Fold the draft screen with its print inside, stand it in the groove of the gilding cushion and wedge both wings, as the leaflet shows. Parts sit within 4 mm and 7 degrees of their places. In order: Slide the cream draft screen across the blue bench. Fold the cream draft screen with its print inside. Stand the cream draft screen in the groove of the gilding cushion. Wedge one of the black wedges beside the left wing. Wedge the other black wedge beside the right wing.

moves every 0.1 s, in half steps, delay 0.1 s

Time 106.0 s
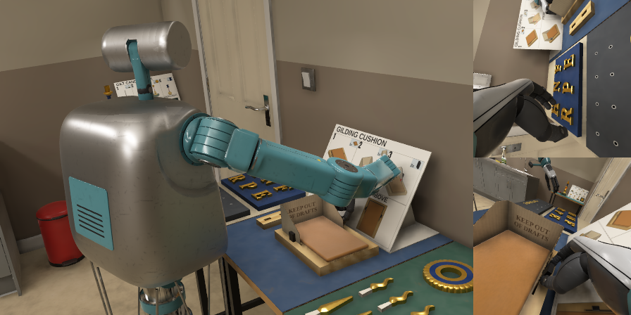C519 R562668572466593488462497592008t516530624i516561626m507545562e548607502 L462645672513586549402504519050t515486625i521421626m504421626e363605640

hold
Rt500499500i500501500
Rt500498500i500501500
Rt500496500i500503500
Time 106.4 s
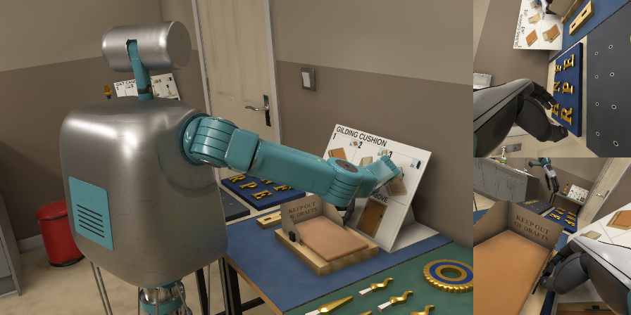C519 R562668572466593488462498592012t516528624i517563626m507545562e548607502 L462645672513586549402504519050t515486625i521421626m504421626e363605640

Rt500495500i499507499m500499505
Rt500497500i499505499m500498507
Rt500499500i499502499m500499508
Rt500502500m499500506
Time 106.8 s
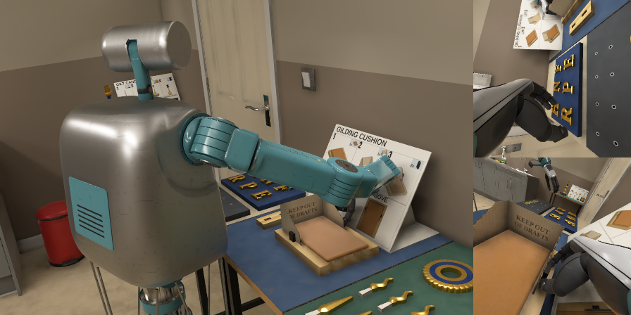C519 R562668572466593488462498592018t515524624i516569625m507544568e548607502 L462645672513586549402504519050t515486625i521421626m504421626e363605640

Rm499500505
R503500501t500501500m500500502
R503496501m500500502
R501490502
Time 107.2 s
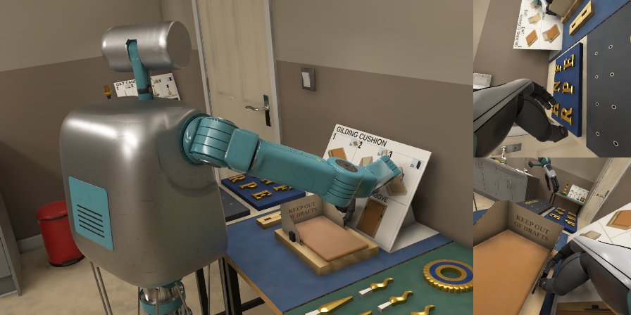C519 R562668572466593488462498592016t516525624i516569625m506544573e548607503 L462645672513586549402504519050t515486625i521421626m504421626e363605640

R500488500
R500488500
R500492500
hold
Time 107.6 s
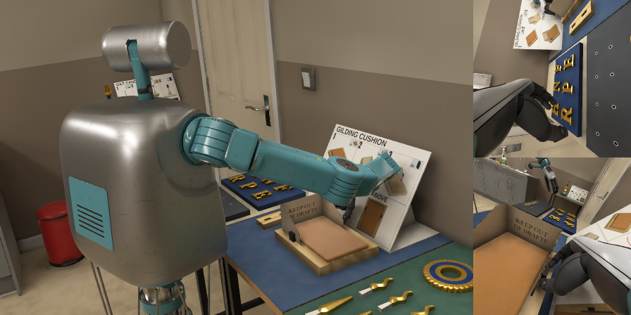C519 R562666572466593488462497592016t516525624i516569625m506544574e549606502 L462645672513586549402504519050t515486625i521421626m504421626e363605640

hold
R502500499
hold
hold
R509472504t500498500i500502500
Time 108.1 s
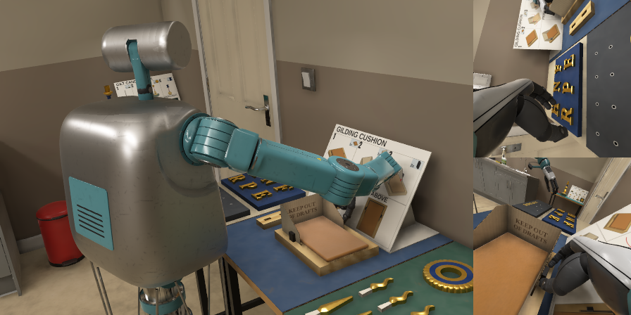C519 R562665572466593488462497592016t516525624i516569625m506544574e549606502 L462645672513586549402504519050t515486625i521421626m504421626e363605640

R521442505t500492500i500508500
R527420500501500497500t500487500i500513500
R525416488502500495500
R514432460508500485500t500493500e514464426
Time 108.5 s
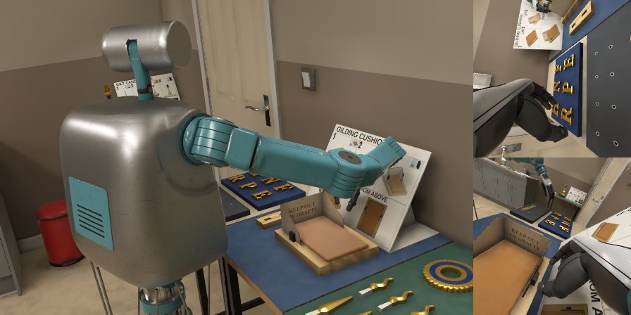C519 R566653572467594489462497592030t515516624i516578625m506544574e551602502 L462645672513586549402504519050t515486625i521421626m504421626e363605640

R497454432513500473500
R487468415515500468500
R485472411517500467500
R485474411515498468500
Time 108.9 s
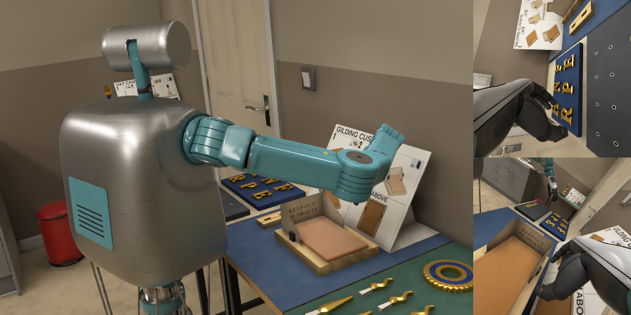C519 R567643558487599498461497592036t515512624i516582625m506544574e552595480 L462645672513586549402504519050t515486625i521421626m504421626e363605639

R484474414513498469500
R485478425513500473500
R489484441512500479500
R495490467
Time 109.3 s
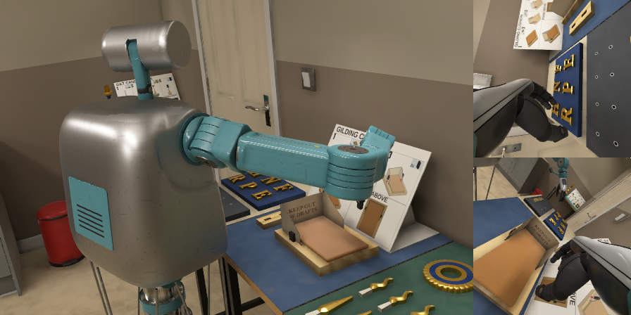C519 R565638541509599508460496592036t515512624i516582625m506544574e545582455 L462645672513586549402504519050t515486625i521421626m504421626e363605639

R498498487501498497500
hold
R500500500500500500500
hold
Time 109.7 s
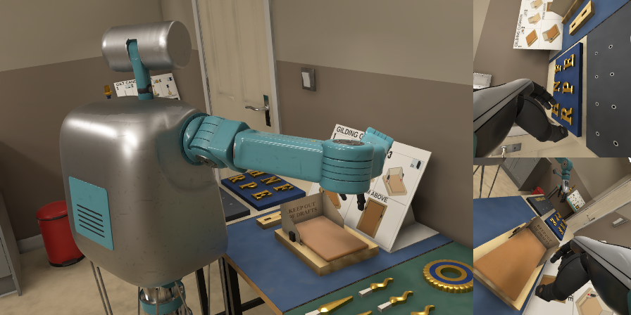C519 R564638538512599510459496591036t515512624i516582625m506544574e542577450 L462645672513586549402504519050t515486625i521421626m504421626e363605639

hold
hold
hold
hold
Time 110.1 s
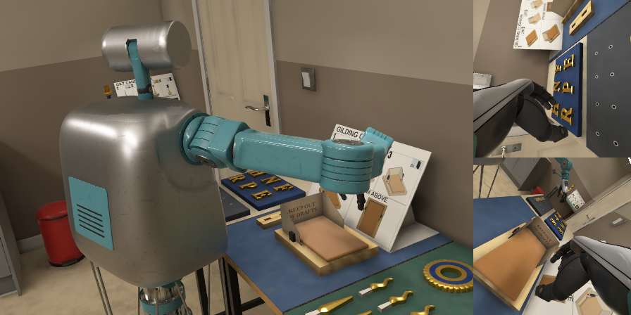C519 R564637538512599510459496591036t515512624i516582625m506544574e542577450 L462645672513586549402504519050t515486625i521421626m504421626e363605640

hold
hold
hold
hold
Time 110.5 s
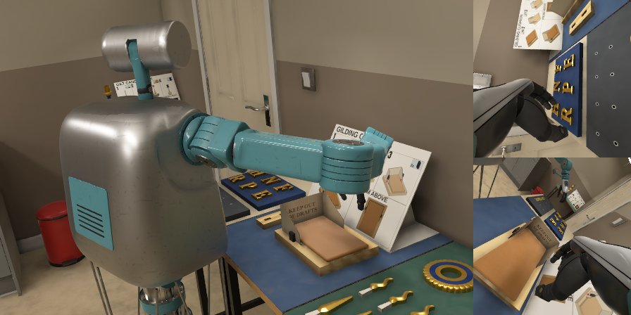C519 R564637538512599510459496591036t515512624i516582625m506544574e542577450 L462645672513586549402504519050t515486625i521421626m504421626e363605639

done
